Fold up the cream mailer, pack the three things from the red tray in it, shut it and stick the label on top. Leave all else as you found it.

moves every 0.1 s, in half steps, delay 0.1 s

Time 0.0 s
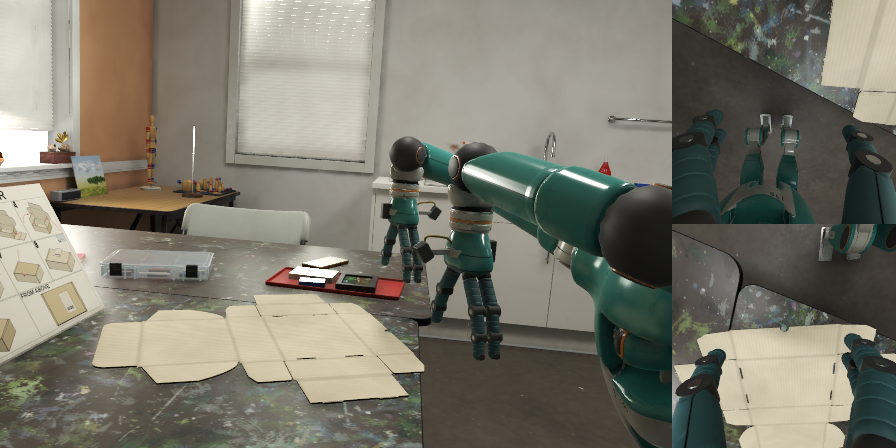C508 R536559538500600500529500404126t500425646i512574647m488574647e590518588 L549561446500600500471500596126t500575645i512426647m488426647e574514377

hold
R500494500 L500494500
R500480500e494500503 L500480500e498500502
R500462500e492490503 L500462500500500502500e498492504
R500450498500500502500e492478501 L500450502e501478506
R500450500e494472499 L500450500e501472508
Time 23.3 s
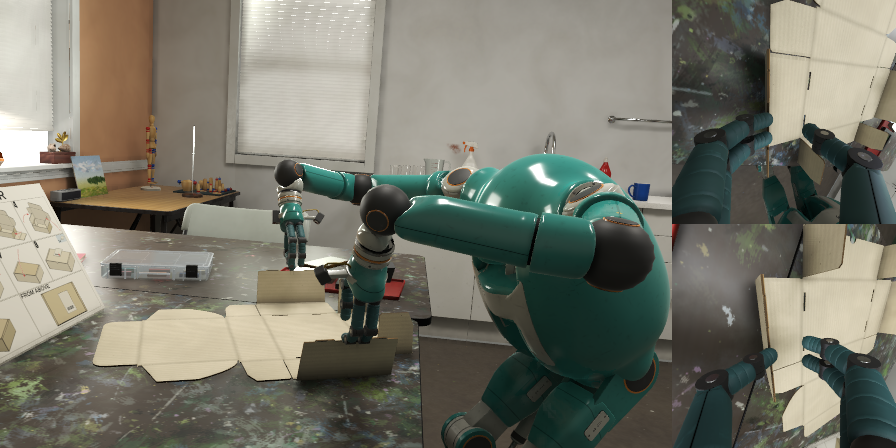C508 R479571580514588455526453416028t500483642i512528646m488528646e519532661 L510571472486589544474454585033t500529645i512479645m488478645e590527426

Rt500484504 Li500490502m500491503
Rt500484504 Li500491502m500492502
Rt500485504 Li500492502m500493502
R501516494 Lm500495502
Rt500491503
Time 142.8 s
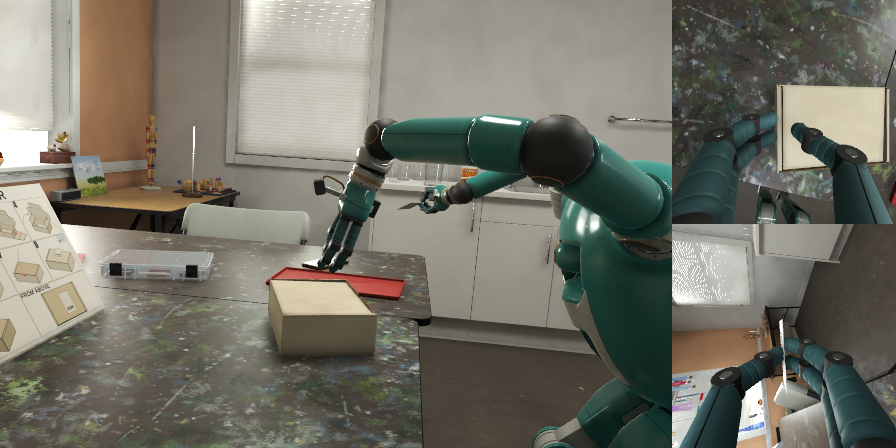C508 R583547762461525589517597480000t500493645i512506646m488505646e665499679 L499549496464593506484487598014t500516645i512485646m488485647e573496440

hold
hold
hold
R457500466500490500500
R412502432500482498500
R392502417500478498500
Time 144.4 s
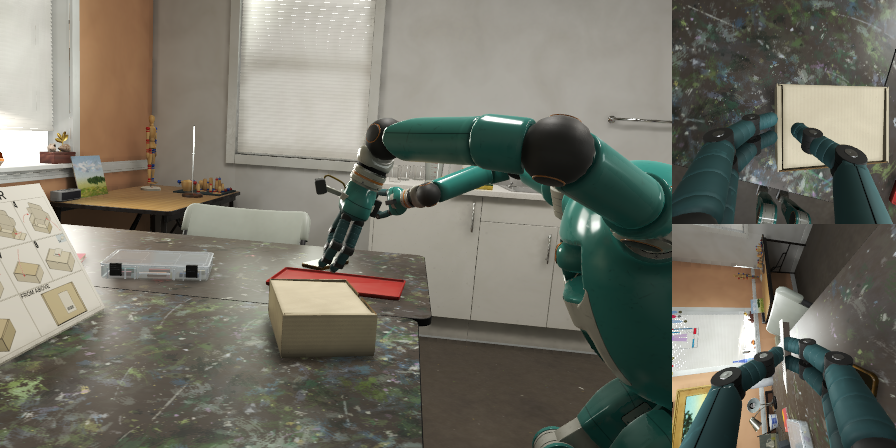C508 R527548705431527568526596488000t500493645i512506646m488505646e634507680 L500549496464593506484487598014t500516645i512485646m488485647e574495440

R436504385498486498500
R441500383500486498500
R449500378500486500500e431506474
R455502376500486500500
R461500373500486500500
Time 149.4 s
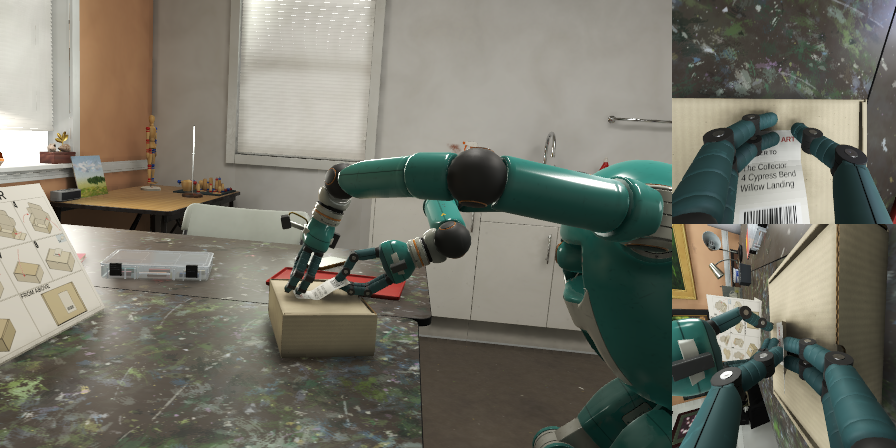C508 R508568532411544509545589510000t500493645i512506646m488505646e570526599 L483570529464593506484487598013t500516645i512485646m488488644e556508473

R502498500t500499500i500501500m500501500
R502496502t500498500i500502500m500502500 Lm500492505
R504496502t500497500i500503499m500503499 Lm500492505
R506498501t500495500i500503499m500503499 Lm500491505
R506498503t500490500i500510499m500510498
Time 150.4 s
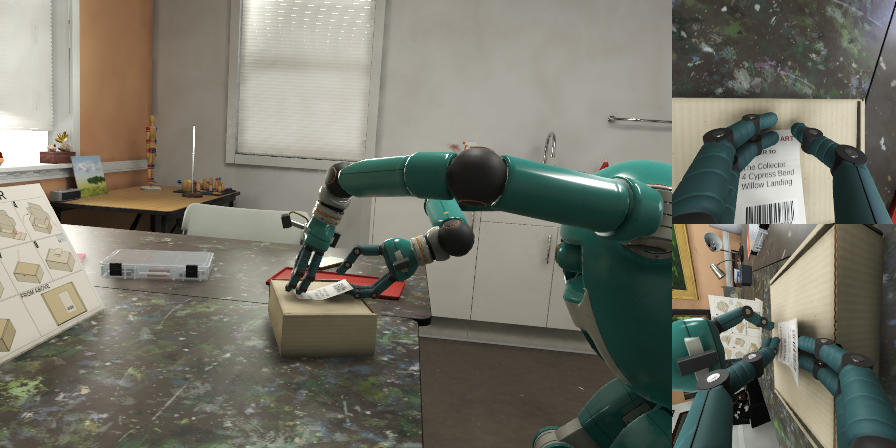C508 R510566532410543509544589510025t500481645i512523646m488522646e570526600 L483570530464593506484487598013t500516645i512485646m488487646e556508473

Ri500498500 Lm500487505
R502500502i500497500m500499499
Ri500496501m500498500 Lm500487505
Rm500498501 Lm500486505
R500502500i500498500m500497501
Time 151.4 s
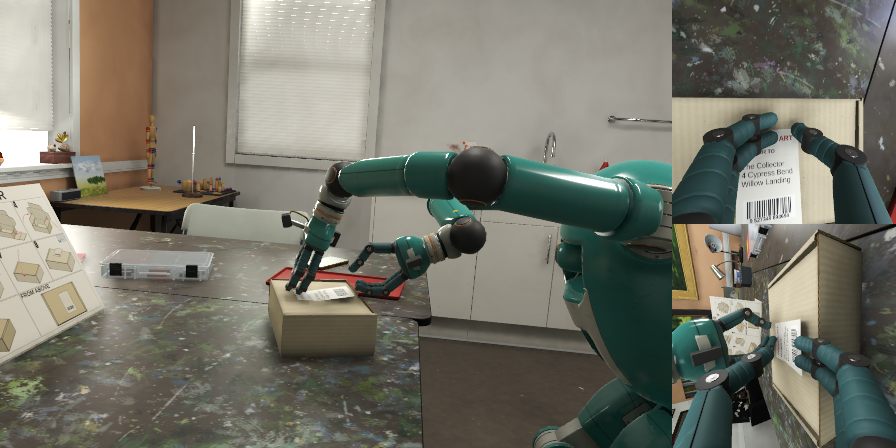C508 R519564534410544509544589510022t500480645i512519647m488519646e570524603 L483569530464593506484487598015t500516645i512485646m488484648e556507473

R568470544499502494500e501480538 L557494509e512474473
R544464568501500490500 L549502510m500496501
R516460589505500486500 L527512506m500502499
R500464594505502484500 L508522503m500510497
R497466583503502486500 L504528502m500511497
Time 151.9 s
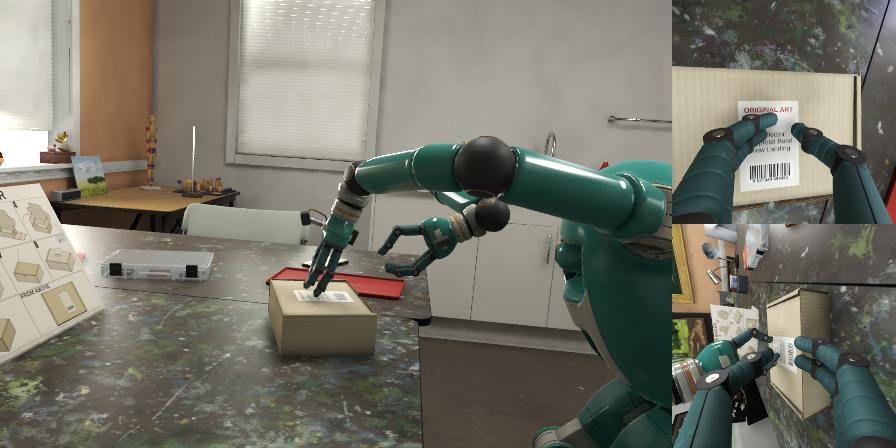C508 R531555551414551510551585511022t500480645i512519647m488519646e572516621 L492569531463593506484487598019t500516645i512485646m488474650e557504468

R498480550503500490500 L502526504502500498500m500512497
R498494518502500496500 L500520504m500509498
L500506504m500506499
L507490505
L531484509
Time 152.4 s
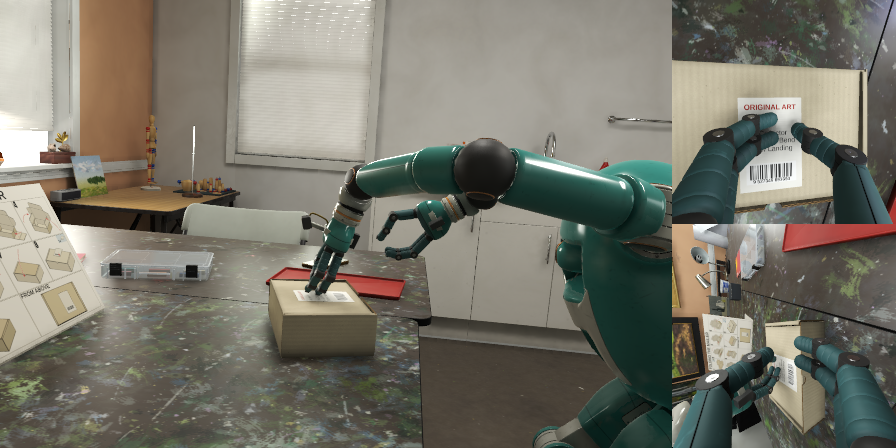C508 R531552560417555510556582512022t500480645i512519647m488519646e574514628 L493570531464593506484488598013t500516645i512485646m488488645e557504468

L553488511m500498501
L547500508m500497501
L525512506m500497501
L508520503
L502522502
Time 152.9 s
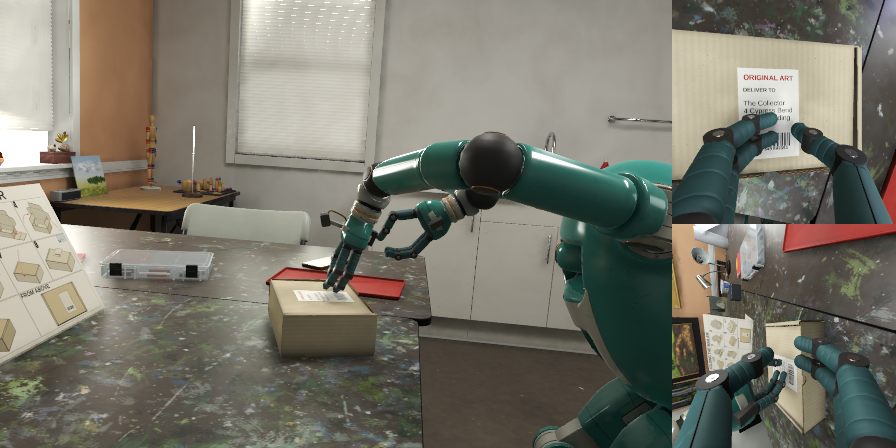C508 R531552560417555510556582512022t500480645i512519647m488519646e574514628 L502570534463593506484487598014t500516645i512485646m488486646e558503465

L500514500
Lm500498501
L500500502m500497502
L494486501
L465482493m500496502
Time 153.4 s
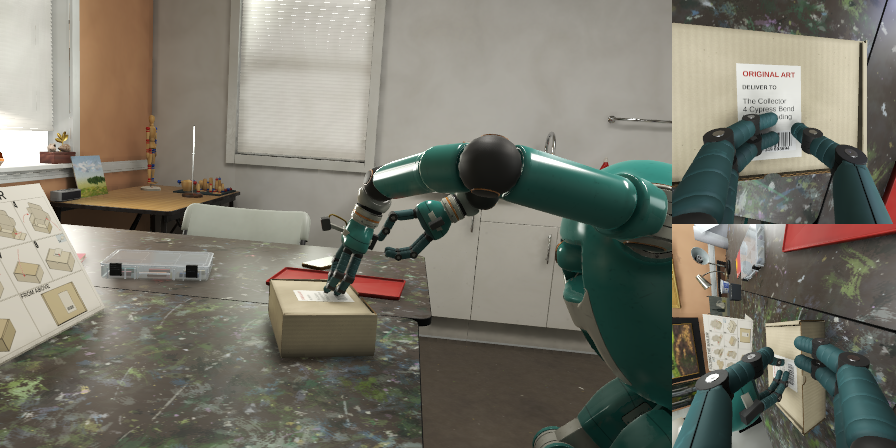C508 R531552560417555510556582512022t500480645i512519647m488519646e574514628 L502570534464593506484487598014t500516645i512485646m488486646e558503465

L436484486m500499500e494500521
L422494483
L422500485m500501500
L449510489
L473516494
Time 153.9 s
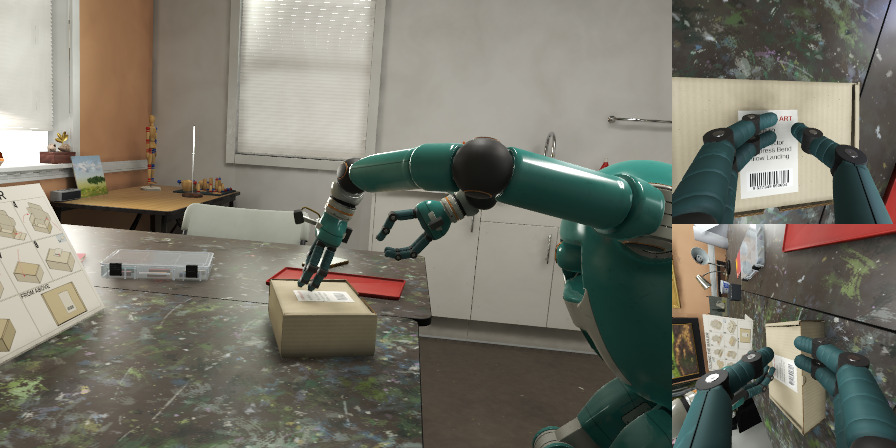C508 R531552560417555510556582512022t500480645i512519647m488519646e574514628 L485568530464593506484487598014t500516645i512485646m488485647e556506472

L490518499
L498520500
L500520500
Lm500498501
Lm500497502
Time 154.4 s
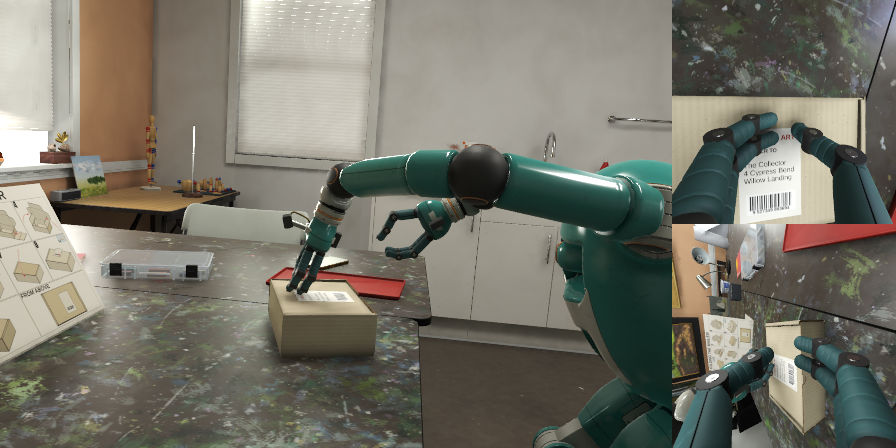C508 R531552560417555510556582512022t500480645i512519647m488519646e574514628 L483570529464593506484487598013t500516645i512485646m488488645e556507472

hold
Lm500496503
Lm500495503
Lm500495504
Lm500494504
hold
R496502502 Lm500494504
Lm500493504
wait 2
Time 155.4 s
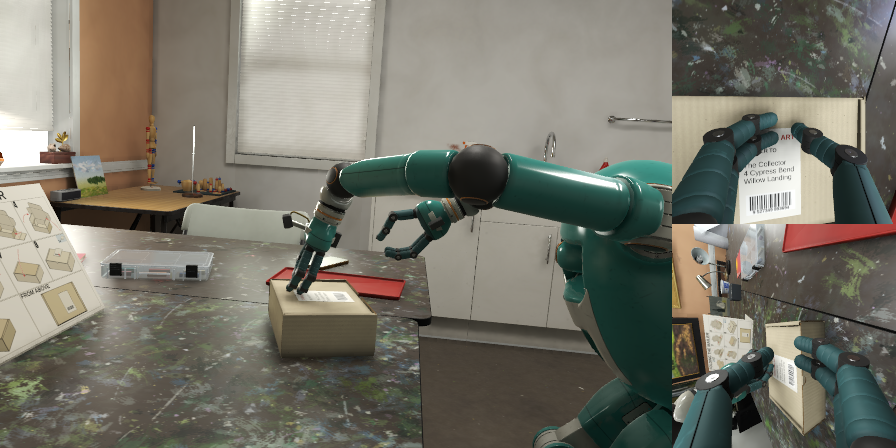C508 R531552560417555510556582512022t500480645i512519647m488519646e574514628 L483570529464593506484487598013t500516645i512485646m488487646e556507472

R499500506t500491500i500509500m500509500 L502488498t500508500i500491500m500482504
R501496514t500483500i500516500m500517500 L507458489t500517500i500483500m500473503
R504494518m500515500 L526438457t500519500i500481500m500471500
R505494516t500491500 L549436423m500489498
R505494516 L560440402m500500498
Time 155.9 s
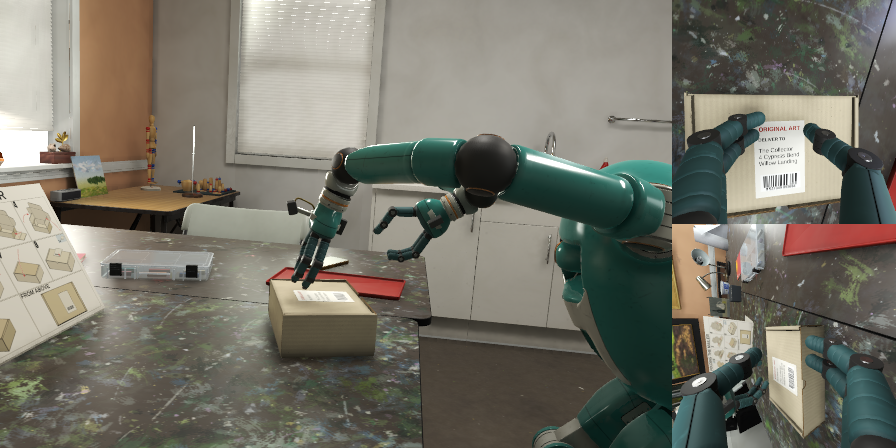C508 R532551563417555510556582512052t500464645i512534647m488534647e576513632 L489559521464593506484487598054t500534646i512467647m488459648e560501462

R505496516 L561444398
R504496518 L563444398
R503496516 L562446402e569472414
R503496512 L551456419e560478434
R501496510 L537468442e544492454
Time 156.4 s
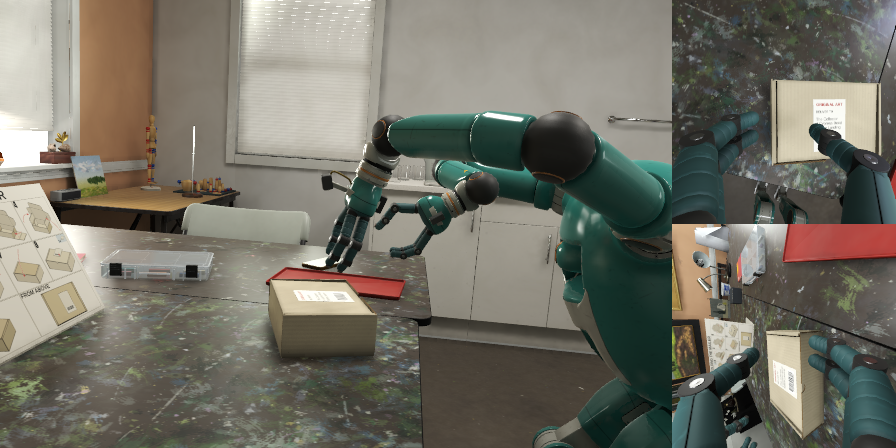C508 R533550567417555510556582512054t500464645i512535647m488535646e578512636 L504545495463593507484487598055t500537646i512465647m488464647e577494437

R501498506 L519484468
hold
hold
hold
hold
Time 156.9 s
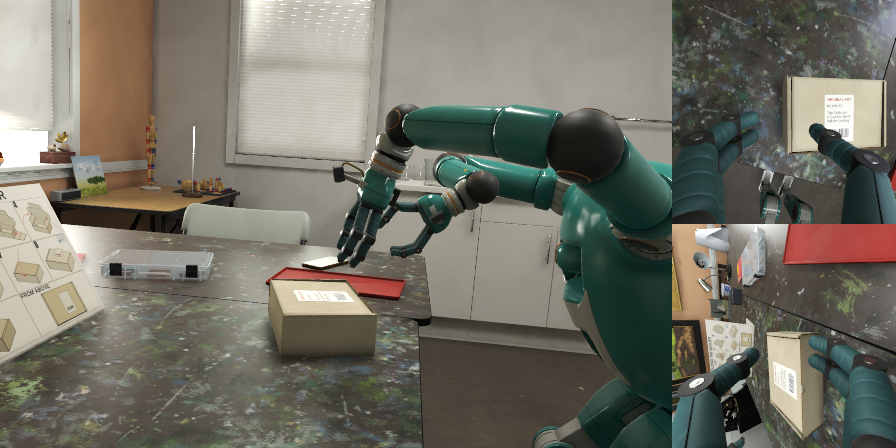C508 R533549568417555510556582512054t500464645i512535647m488535646e578512636 L507543491464593506484487598055t500537646i512465647m488464647e580494434

L500500500
hold
R502500500
hold
hold
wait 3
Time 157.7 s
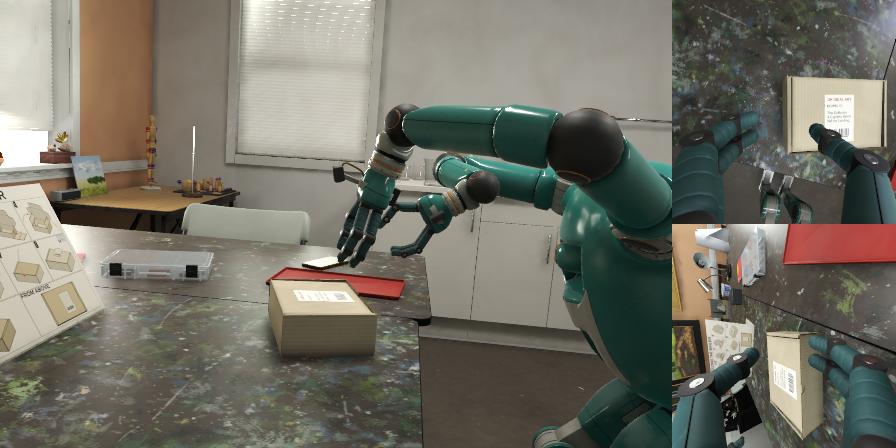C508 R533549568417555510556582512054t500464645i512535647m488535646e578512636 L507543491464593506484487598055t500537646i512465647m488464647e580494434

hold
hold
hold
hold
hold
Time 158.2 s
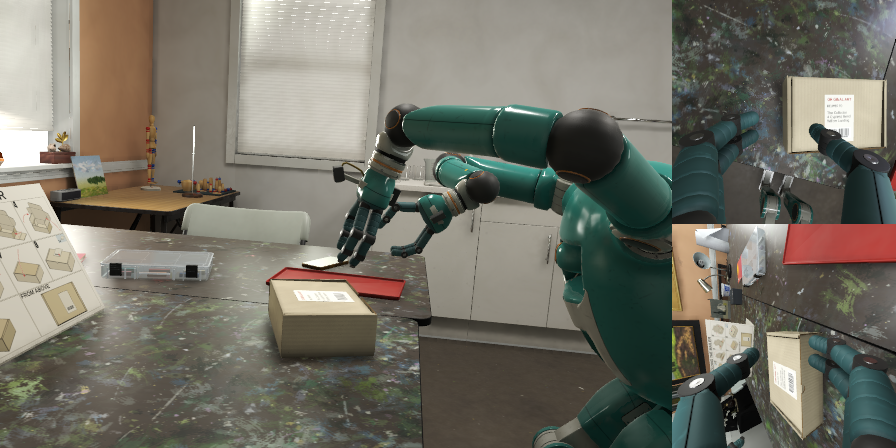C508 R533549568417555510556582512054t500464645i512535647m488535646e578512636 L507543491464593506484487598055t500537646i512465647m488464647e580494434

done
